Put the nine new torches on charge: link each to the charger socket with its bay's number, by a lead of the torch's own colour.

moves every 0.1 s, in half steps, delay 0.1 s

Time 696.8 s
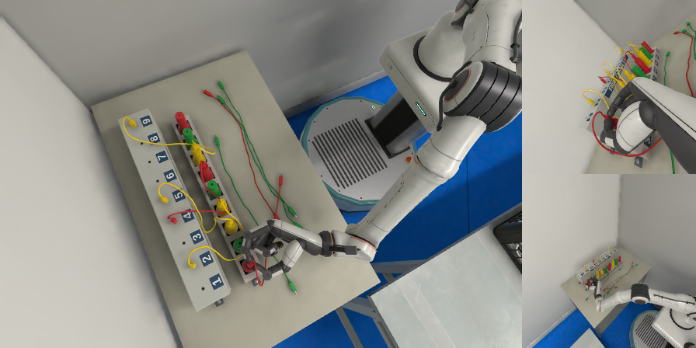C572 R506693252423511438438505578000t524552655i526580657m509564589r485561579l469559572e605607321

R503492503t500498500i500502500
R508490507t500498499i500502499
R514490513t500496499i500503499
R521486518t500494500i499506500m500498507r500498506l501498505
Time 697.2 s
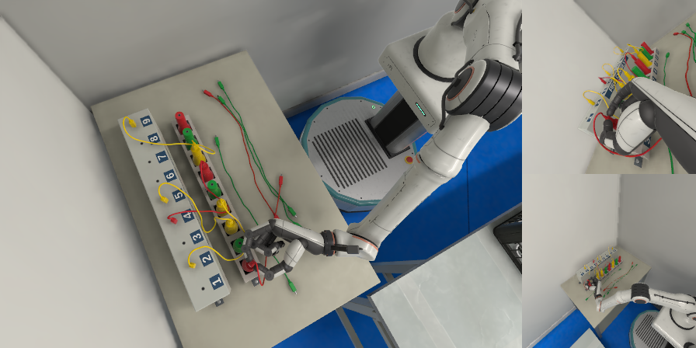C572 R506692252423512437438505578002t524550655i527582657m509564589r485561579l469559572e606605321

R526484524t500497500m500499508r500498505
R522484522501498503500i498503500m499501510r501497509l500497508
R513492517504494508500m499500509r500500505l500499505
R513492517506486513500m500499507r500500505l500500504
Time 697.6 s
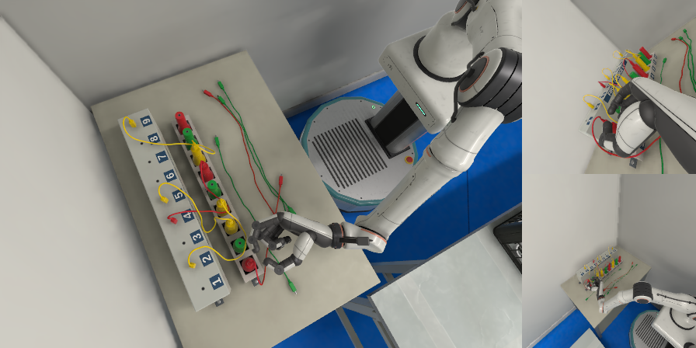C572 R512689256424511436436503577009t524546654i525588657m509563598r486558587l469556579e608600322

R519490524509478516500m500500503r500500503l501500502
R525484532512472521500m500500503r500500503l501500502
R528482535515466524500r500500502l501500502
R528484535516464527500r500499502l501500502
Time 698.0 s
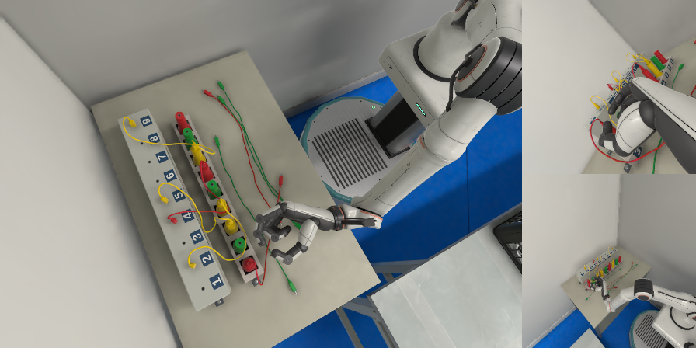C572 R517687261435508425424488564008t524546654i525588657m509562604r486558592l469556583e605597325

R525484532514462526500
R519486530514460526500r500499501l501499501
R514486528514460526500
R509488529512460527500
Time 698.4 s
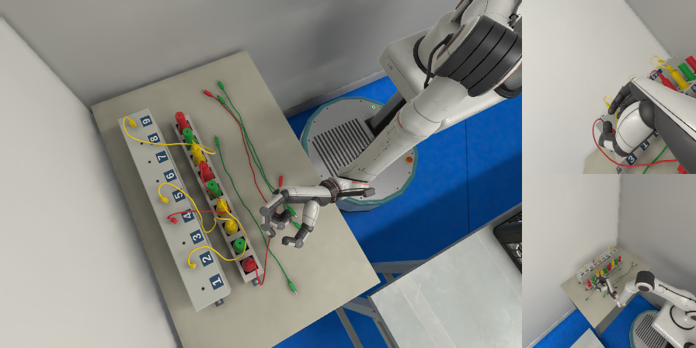C572 R523684266457508410414466538008t524546654i525588657m509562605r486557593l470555584e595595332

R507486528510460527500
R505488529510458527500
R505488529510460527500
R504490531509460529500
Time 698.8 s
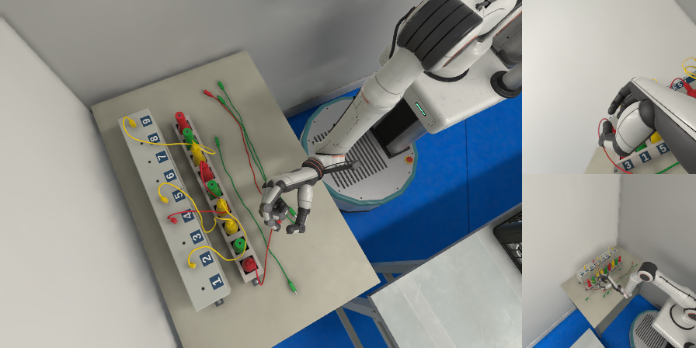C572 R525682270480510402414450512008t524546654i525588657m509562605r486557594l470555585e582596345

R504488531509460529500
R504490531507462528500
R504490531509460529500
R504490531509460529500
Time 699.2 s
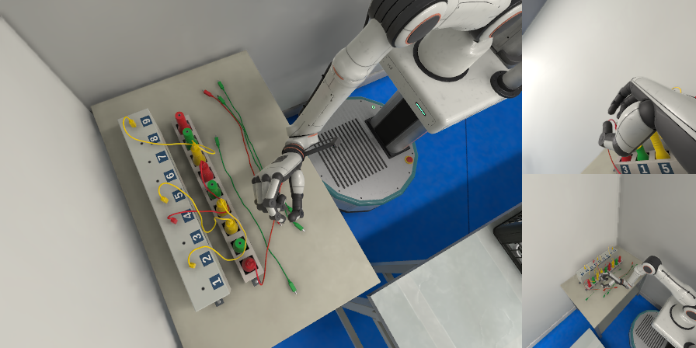C572 R529680276510516402429432482008t524546654i525588657m509562605r486557594l470555585e571598359

R503490533511462529500
R502494524507474522500
R500494513503488510500
hold
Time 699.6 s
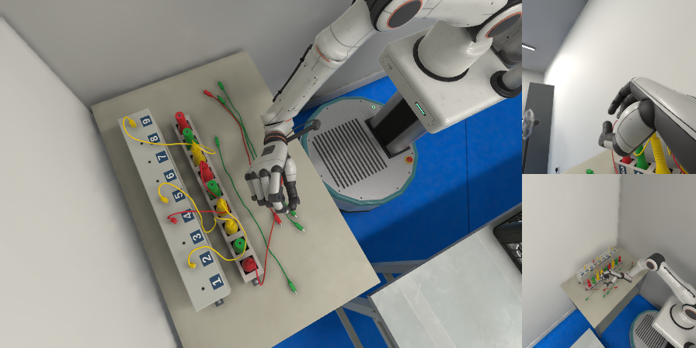C572 R530679282529524407448423464008t524546654i525588657m509562605r486557594l470555585e567599368

hold
hold
hold
R502496511506484515500
R504492520510470527500
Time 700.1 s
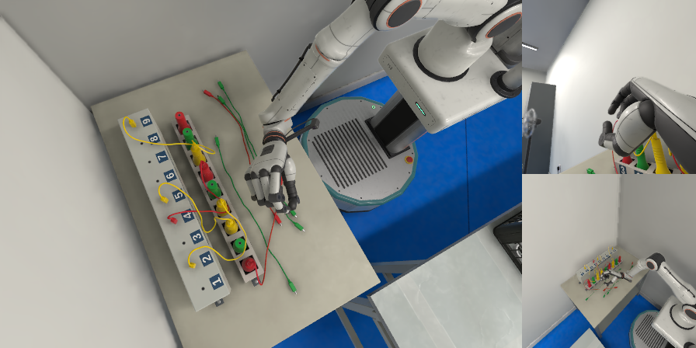C572 R531679282530525408450422462008t524546654i525588657m509562605r486557594l470555585e567599369

R503490528514464528500
R507492528516462529500
R505492527516462529500
R505492527516462529500
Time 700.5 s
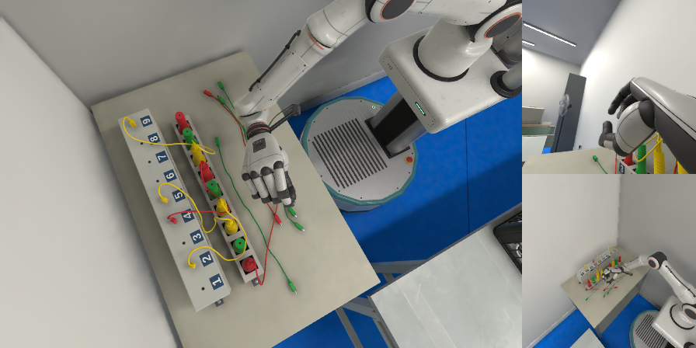C572 R532679288546542422481419445008t524546654i525588657m509562605r486557594l470555585e565598373

R504494525516464529500
R504494525516464529500
R505496523516464527500
R504498520518464527500
